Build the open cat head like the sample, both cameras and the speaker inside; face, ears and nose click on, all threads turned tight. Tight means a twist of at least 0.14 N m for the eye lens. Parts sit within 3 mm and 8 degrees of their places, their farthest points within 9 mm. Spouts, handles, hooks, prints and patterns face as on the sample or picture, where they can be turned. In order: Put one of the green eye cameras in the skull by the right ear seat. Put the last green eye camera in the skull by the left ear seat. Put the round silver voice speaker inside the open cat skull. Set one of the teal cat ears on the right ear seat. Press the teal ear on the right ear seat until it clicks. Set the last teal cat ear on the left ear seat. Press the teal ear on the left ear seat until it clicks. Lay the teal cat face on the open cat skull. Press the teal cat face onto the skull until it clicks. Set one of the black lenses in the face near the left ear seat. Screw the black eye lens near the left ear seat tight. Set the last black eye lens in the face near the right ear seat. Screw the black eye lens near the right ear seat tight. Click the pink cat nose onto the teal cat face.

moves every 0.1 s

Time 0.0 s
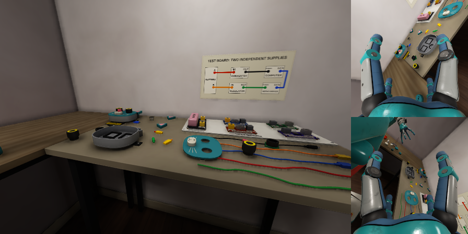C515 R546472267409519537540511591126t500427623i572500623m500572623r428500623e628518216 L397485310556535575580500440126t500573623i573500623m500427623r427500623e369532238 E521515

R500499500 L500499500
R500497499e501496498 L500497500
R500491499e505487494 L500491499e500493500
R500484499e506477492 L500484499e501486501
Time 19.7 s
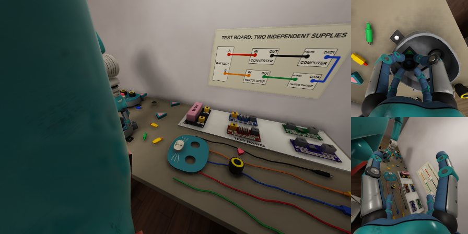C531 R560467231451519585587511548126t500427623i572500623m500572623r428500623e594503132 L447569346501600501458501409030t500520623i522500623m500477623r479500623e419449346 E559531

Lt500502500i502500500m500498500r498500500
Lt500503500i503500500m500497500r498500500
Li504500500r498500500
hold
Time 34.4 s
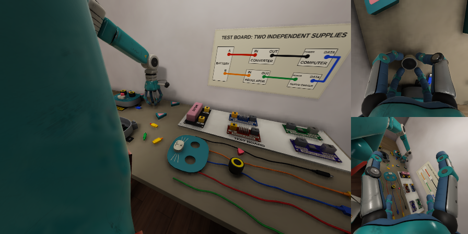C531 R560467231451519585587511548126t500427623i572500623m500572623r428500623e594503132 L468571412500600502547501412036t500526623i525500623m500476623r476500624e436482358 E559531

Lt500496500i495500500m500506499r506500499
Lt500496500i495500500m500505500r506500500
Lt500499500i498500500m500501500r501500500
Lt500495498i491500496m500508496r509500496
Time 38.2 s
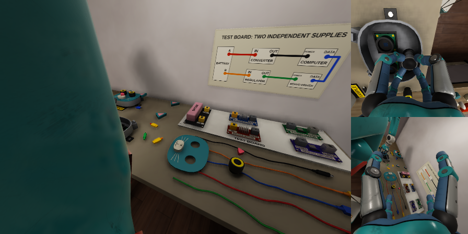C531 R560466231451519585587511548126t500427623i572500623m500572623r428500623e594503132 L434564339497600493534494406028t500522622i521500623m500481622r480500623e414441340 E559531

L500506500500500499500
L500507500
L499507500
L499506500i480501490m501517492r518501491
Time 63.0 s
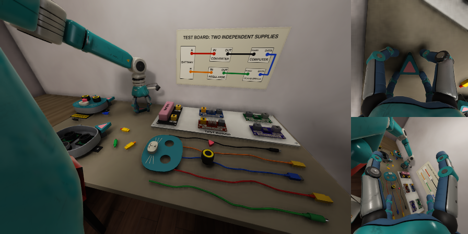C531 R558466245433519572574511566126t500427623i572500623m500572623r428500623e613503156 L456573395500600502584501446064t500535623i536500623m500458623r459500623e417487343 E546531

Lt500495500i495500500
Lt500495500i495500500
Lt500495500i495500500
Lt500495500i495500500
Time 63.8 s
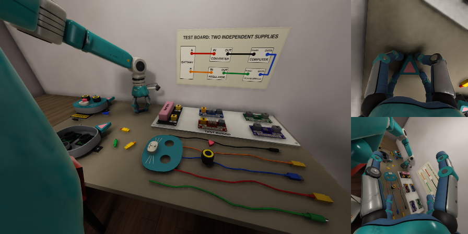C531 R558466245433519572574511566126t500427623i572500623m500572623r428500623e613503156 L456573395500600502584501447051t500523623i525500623m500458623r458500623e417487343 E546531

Lt500495500i495500500
Lt500495500i495500500
Lt500495500i495500500
Lt500499500i494500500
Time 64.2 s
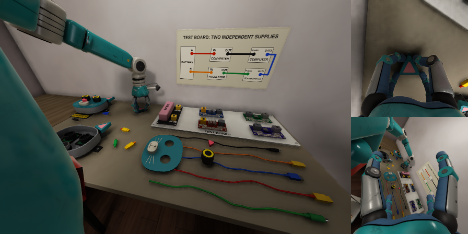C531 R558466245433519572574511566126t500427623i572500623m500572623r428500623e613503156 L456573395500600502584501447046t500518624i519500623m500458623r458500623e417487343 E546531

Li494500500
Lt500496498i496500498m500504499r504500499
Lt500492497i493500496m500510499r510500499
Li492500495m500511498r511500498
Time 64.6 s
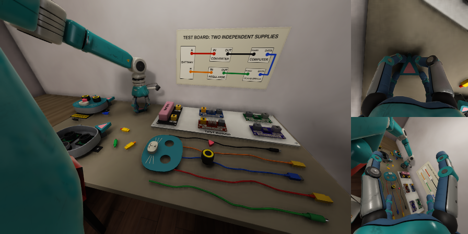C531 R558466245433519572574511566126t500427623i572500623m500572623r428500623e613503156 L456573395500600502584501446044t500516623i517500623m500459623r459500623e417487343 E546531

Lt500493497i491500496
Li491500496
Lm500510499
Lt500493497
Lr510500499
L499498500i490500495m500511498r510500498
L499492500m500512498
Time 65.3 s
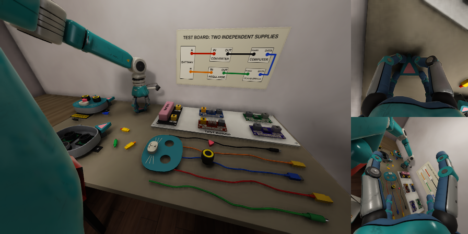C531 R558466245433519572574511566126t500427623i572500623m500572623r428500623e613503156 L456573395500600502584501446043t500516623i517500623m500459623r460500623e417487343 E546531

L498483499501500499500r511500498
L494472495506496499500t500492496
L487463490512490499500i490500495
L476461482517481497500i489500495m500513498
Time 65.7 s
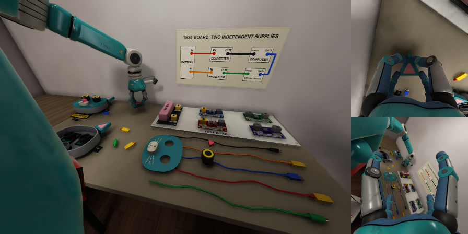C531 R558466245433519572574511566126t500427623i572500623m500572623r428500623e613503155 L454565394500600508587504450042t500515623i516500623m500459623r461500623e409477341 E546531

L467465474519474495500r512500498
L462474469517470494500
L462484468514469493500t500492496m500514497
L460492467510467493500i488500494r513500497
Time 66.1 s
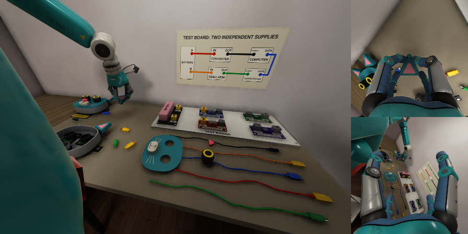C531 R558466245433519572574511566126t500427623i572500623m500572623r428500623e614503156 L438552382499593536600504493042t500515623i516500623m500460623r461500623e395456329 E546531

L456496465504464492500
L453499463498461490500
L451501463491460490500
L453503465485461490500e496481484
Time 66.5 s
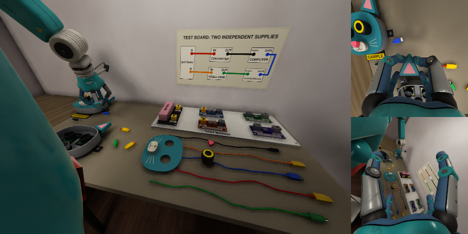C531 R558466245433519572574511566126t500427623i572500623m500572623r428500623e614503156 L419551366493595531588492546042t500515623i516500622m500460623r461500623e392443320 E546531

L458504470483466490500e495489487
L466505475484472491500e495496492
L477509483486481493500
L488512491489489495500
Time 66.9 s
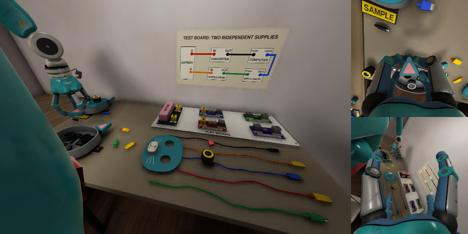C531 R558467245433519572574511566126t500427623i572500623m500572623r428500623e613503156 L404555355497600506560496580042t500515623i516500622m500460623r461500623e390441316 E546531

L496515496493495497500
L499514499
L500511499
L500507499
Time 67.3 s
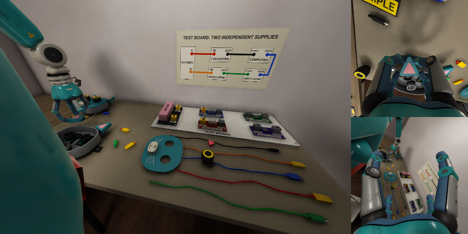C531 R558467245433519572574511566126t500427623i572500623m500572623r428500623e613503155 L402561354500600500557500582042t500515623i516500622m500460623r461500623e390445320 E546531

hold
L500500500
hold
hold
L499501500
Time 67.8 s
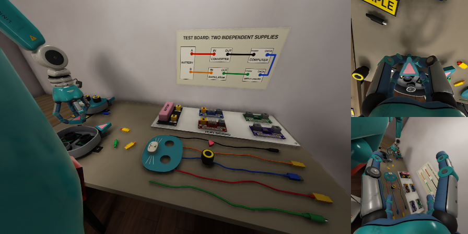C531 R558467245433519572574511566126t500427623i572500623m500572623r428500623e613503156 L403562354500600500557500582042t500515623i516500622m500460623r461500623e390446320 E546531

L499504501
L499506501t500492497i489500495
L499507501501499500500
L499506500
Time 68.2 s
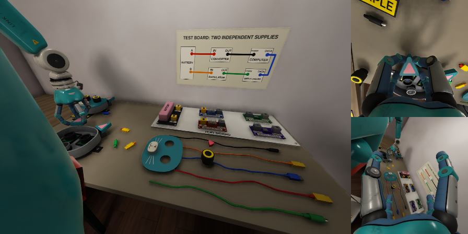C531 R558467245433519572574511566126t500427623i572500623m500572623r428500623e613503155 L402565354500600501557499582042t500515623i516500623m500460623r461500623e390448322 E546531

L500505499
L500504500
L500503500
hold
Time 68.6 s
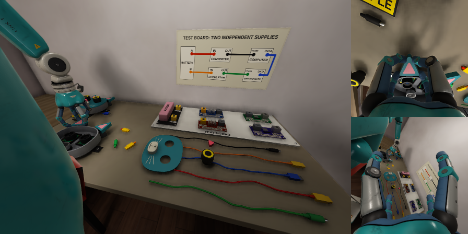C531 R558467245433519572574511566126t500427623i572500623m500572623r428500623e613503156 L402567354500600501556499583042t500515623i516500623m500460623r461500623e391450323 E546531

hold
Lt500494497i492500496m500511498r509500498
Lt500498499i497500499m500504500r503500500
Lt500501500i501500500m500499500r499500500
Lt500502500i502500500m500498500r498500500
Lt500503500i503500500m500497500r498500500
Lt500504500i504500500m500496500r497500500
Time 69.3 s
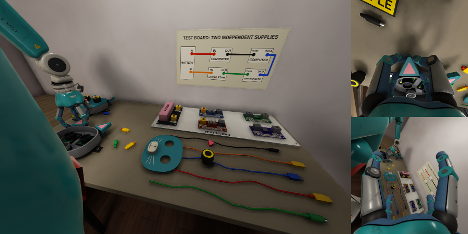C531 R558467245433519572574511566126t500427623i572500623m500572623r428500623e613503155 L402567354500600501556499583048t500518623i519500623m500456623r458500623e391450323 E546531

Lt500520500i519500500m500488500r488500500
Lt500525500i524500500m500484500r483500500
Lm500489500r488500500
Lm500497500r497500500
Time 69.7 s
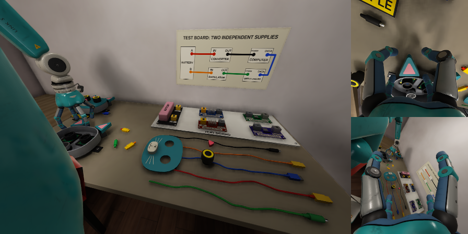C531 R558467245433519572574511566126t500427623i572500623m500572623r428500623e613503155 L402567354500600501556499583086t500542623i541500623m500443623r445500623e391450323 E546531

Li505500500m500503500
L500495499m500506500
L500491500m500507500
L502488501501501499500m500507500
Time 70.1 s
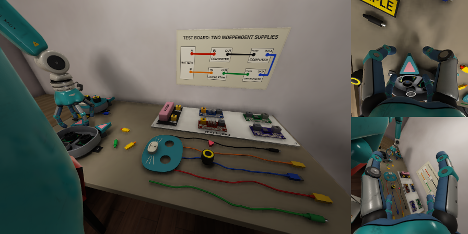C531 R558467245433519572574511566126t500427623i572500623m500572623r428500623e613503155 L402565354500600501556499583081t500544623i544500623m500449623r446500623e390449322 E546531

L505488502502501498500m500507500r502500500
L511490506506500497500m500506500r504500500
L516493509508499496500r506500500
L514496507507500496500r507500500
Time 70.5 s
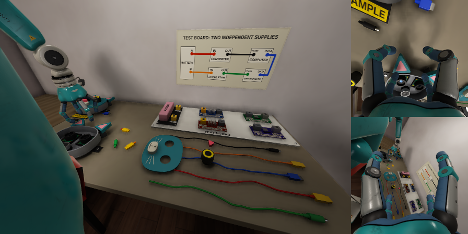C531 R558467245433519572574511566126t500427623i572500623m500572623r428500623e613503156 L408562357505599510556489582075t500544623i544500623m500455623r450500623e390446320 E546531

L508498505504500497500r507500500
L503500502502500498500
L501503500
L500507499
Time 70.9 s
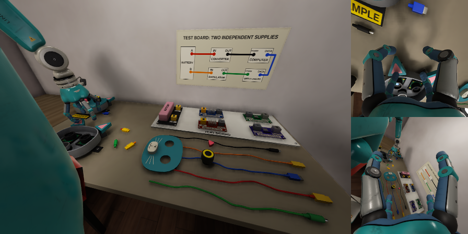C531 R558467245433519572574511566126t500427623i572500623m500572623r428500623e613503156 L409563358507599513556486582075t500544623i544500623m500455623r456500623e390446320 E546531

L499509500
L499509500
L499511500
L500512501
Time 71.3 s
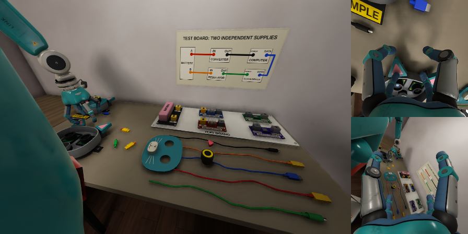C531 R558467245433519572574511566126t500427623i572500623m500572623r428500623e613503156 L409565358506599511556487582073t500544623i544500623m500458620r456500623e390448322 E546531

L500513502501500499500m500498503
Lm500497504
Lm500497505
L501507503m500496506
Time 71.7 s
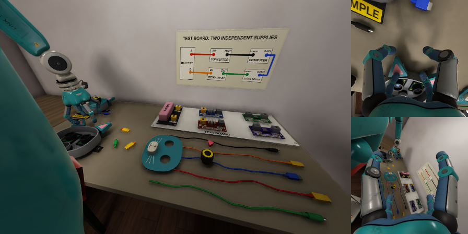C531 R558467245433519572574511566126t500427623i572500623m500572623r428500623e613503156 L409565358504599510556489582072t500544623i544500623m500458620r456500623e391449323 E546531

L501503503m500495506
L500497502m500495506
L500493501m500495504
L499492501
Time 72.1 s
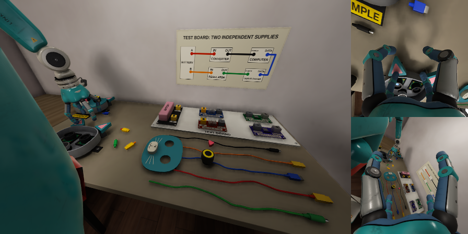C531 R558467245433519572574511566126t500427623i572500623m500572623r428500623e613503155 L409562358506599511556487582077t500544623i544500623m500453626r456500623e391447321 E546531

L499493500m500499500
L500495499m500502498
Lm500503497
Lm500502498
L499499500
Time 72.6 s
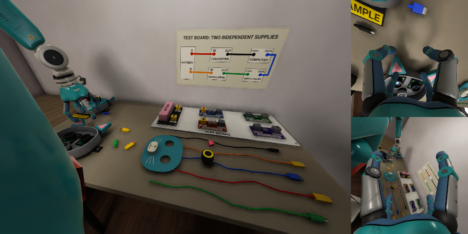C531 R558467245433519572574511566126t500427623i572500623m500572623r428500623e613503155 L409561358507599512556486582075t500544623i544500623m500456624r456500623e390445320 E546531

hold
hold
L500501500
L500503500
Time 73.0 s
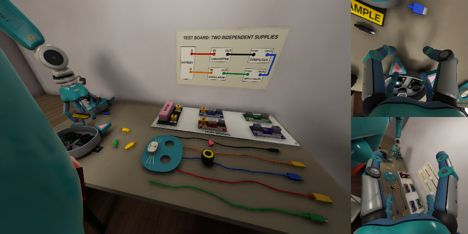C531 R558467245433519572574511566126t500427623i572500623m500572623r428500623e613503155 L409561358507599513556486582074t500544623i544500623m500456623r456500623e391446320 E546531

L500506500
L499508499
L500509499
L500510500
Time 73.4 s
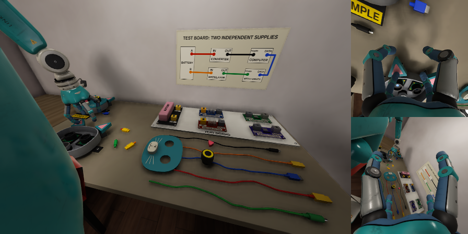C531 R558467245433519572574511566126t500427623i572500623m500572623r428500623e613503156 L409564358506599512556486582073t500544623i544500623m500457622r456500623e391448322 E546531

L500512501
L501513501m500497502
L501513502m500496504
L501513502m500495505
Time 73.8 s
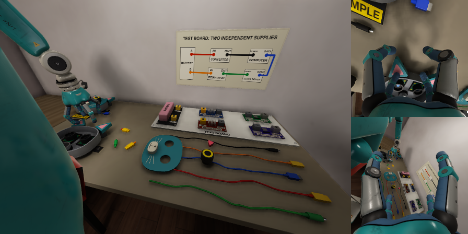C531 R558467245433519572574511566126t500427623i572500623m500572623r428500623e613503156 L408565358505599511556489582071t500544623i544500623m500459619r456500623e391449323 E546531

Lm500494506
L502510503m500493507
L502504503m500492507
L502499502m500491507
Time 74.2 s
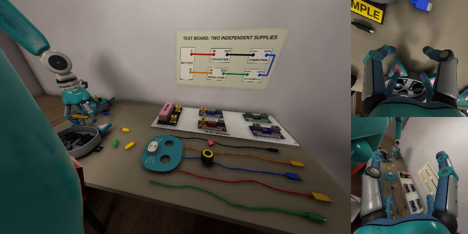C531 R558467245433519572574511566126t500427623i572500623m500572623r428500623e613503156 L409564358504599510556489582072t500544623i544500623m500459622r456500623e391448322 E546531

L501495501m500491505
L500492500
L499493500m500493500
L500495500m500502498
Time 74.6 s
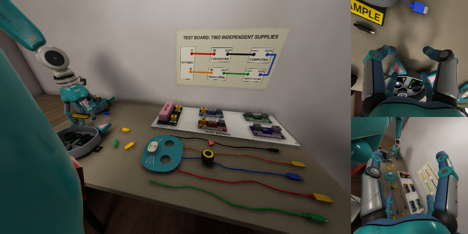C531 R558466245433519572574511566126t500427623i572500623m500572623r428500623e613503156 L409562358506599512556487582080t500544623i544500623m500450627r456500623e391446320 E546531

L500497500m500505497
Lm500505497
hold
hold
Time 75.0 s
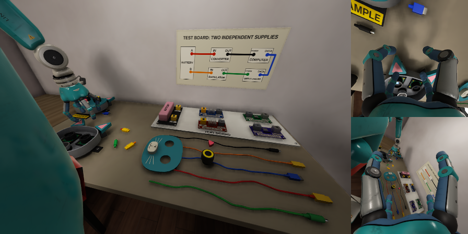C531 R558467245433519572574511566126t500427623i572500623m500572623r428500623e613503156 L409561358507599512556486582074t500544623i544500623m500456623r456500623e391445320 E546531

L500495500
L500491500t500496500i496500500m500504500r504500500
L504488500503502501500t500495500i495500500m500505500r505500500
L508488499505504503500t500495500i495500500m500505500r505500500
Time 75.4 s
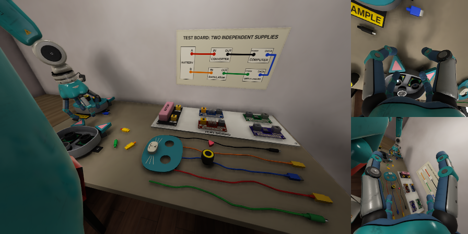C531 R558467245433519572574511566126t500427623i572500623m500572623r428500623e613503155 L410558358506599515558484580067t500540623i540500623m500459623r459500623e391443319 E546531

L516491498507507504500t500495500i495500500m500505500r505500500
L524495497508510505500t500495499i493500499m500507499r507500499
L532496496509513505500t500498500i498500500m500502500r502500500
L542497494509518505500m500501500r501500500
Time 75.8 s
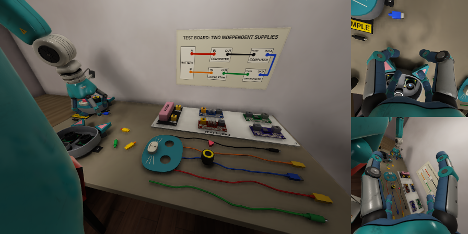C531 R558467245433519572574511566126t500427623i572500623m500572623r428500623e613503155 L422556357502597526571480567058t500536623i535500623m500464623r464500623e391442319 E546531

L550497490507521505500
L552497486502522505500
L552497482497522504500
L552499477492522504500
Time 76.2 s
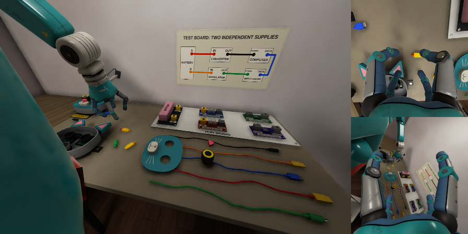C531 R558467245433519572574511566126t500427623i572500623m500572623r428500623e613503155 L445555350504597526590485540059t500536623i536500623m500464623r464500623e393451325 E546531

L551500472489522504500
L551501469487523504500
L551501465487523504500e527538527
L550501461490522504500e537539528
